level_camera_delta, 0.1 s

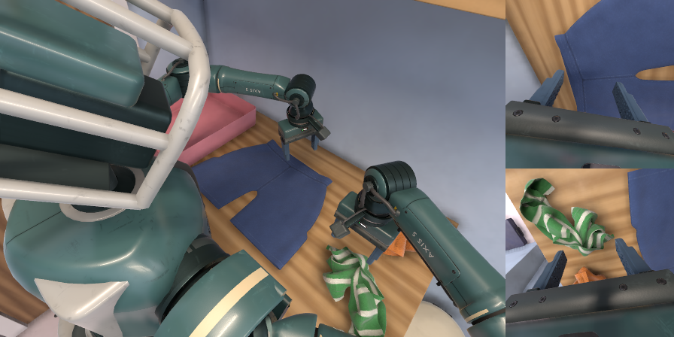R 229 536 287, 1 100 0, -70 1 72, 78. L 150 534 586, 16 98 9, -93 18 -33, 78. Base. Camera 1475, 1 72 69, 100 -2 0

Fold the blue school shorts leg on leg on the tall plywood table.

R484509504500500500496 L509507501500481497496 B500500500
